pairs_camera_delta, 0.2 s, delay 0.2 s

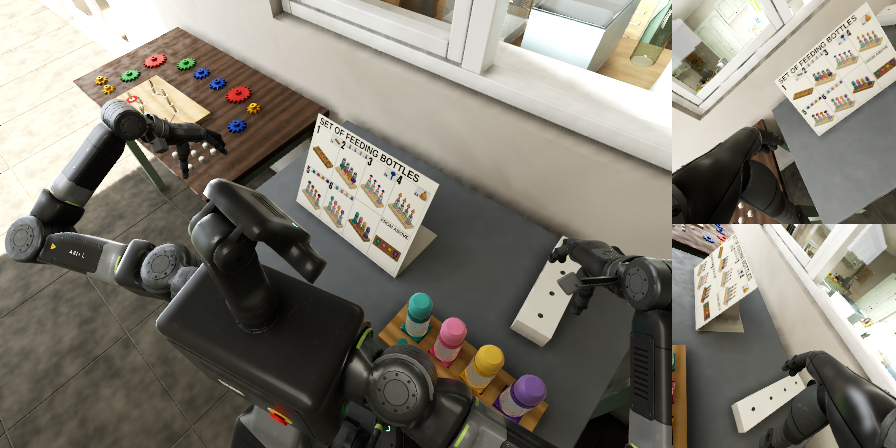R 424 107 710, 9 58 81, 3 -81 58, 91, tips 15 -6 124, 24 100 126, 6 99 125, -10 40 66, -21 39 59. L -340 -160 999, 10 58 81, -72 60 -34, 96, tips 15 12 123, 21 -106 124, 4 -106 125, -13 -107 122, -28 -104 102. Base. Camera 974, -10 -58 -81

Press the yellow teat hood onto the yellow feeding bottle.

R: position x=+2 y=+0 z=+0 rotation rx=-0.3 ry=+0.4 rz=+0.3 grip=-1 thumb thumb_x=+0 thumb_y=+0 thumb_z=+0 index index_x=+0 index_y=+0 index_z=+0 middle middle_x=+0 middle_y=+0 middle_z=+0 ring ring_x=+0 ring_y=+0 ring_z=+0 little little_x=+1 little_y=+0 little_z=+0 | L: position x=+0 y=+0 z=+0 | base forward=+0 left=+0 turn_left=+0.0
